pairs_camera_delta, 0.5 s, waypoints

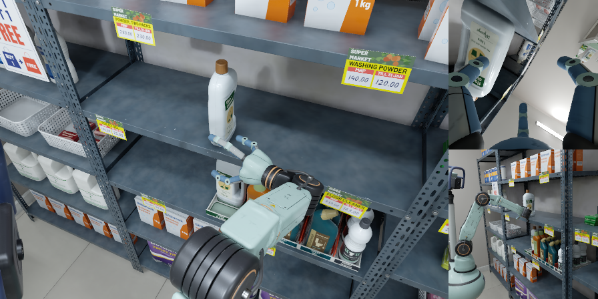R -2 3 883, -74 -40 54, -67 47 -57, 124, tips 0 -70 147, 60 35 146, -61 35 146. Base. Camera 1071, 0 -72 -69

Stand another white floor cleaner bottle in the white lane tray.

position x=+23 y=-73 z=-13 rotation rx=+5.0 ry=-10.7 rz=-7.3 grip=+1 thumb thumb_x=+0 thumb_y=+0 thumb_z=-1 index index_x=+0 index_y=+0 index_z=+0 middle middle_x=+0 middle_y=+0 middle_z=+0
